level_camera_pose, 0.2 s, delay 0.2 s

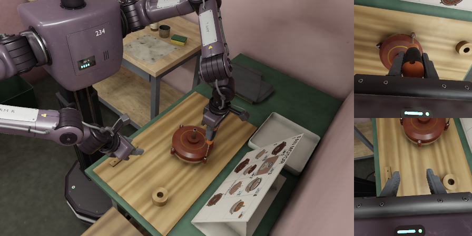R -89 713 539, 47 74 47, 70 1 -71, 52. L 182 694 602, 0 100 1, -61 1 -79, 33. Base. Camera 924, 6 72 69, 100 -8 0
R478678385547574547570501429052 L546673401500600501439501421033 B500500500

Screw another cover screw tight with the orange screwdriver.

L546675401500600500400500494023
